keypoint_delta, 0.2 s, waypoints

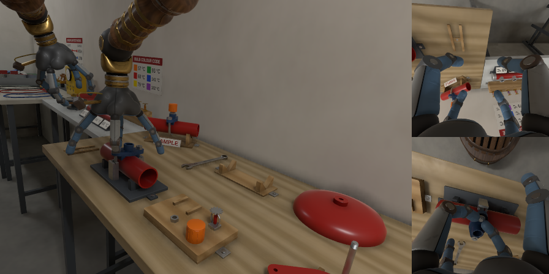R -227 261 665, 0 100 0, -24 0 97, 12, tips 0 -15 162, 121 0 175, 0 16 162, -120 0 175. L -482 152 925, 18 91 38, -98 19 0, 110, tips 0 65 179, 64 0 179, 0 -65 179, -65 0 178. Base. Camera 1238, 3 29 96, 100 -9 0

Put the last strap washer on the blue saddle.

R500502500497500512503499488t500502498i501500500m500496497r500500500 L500500500496501500504499500t500500500i500500500m500500500r500500500 B500500500
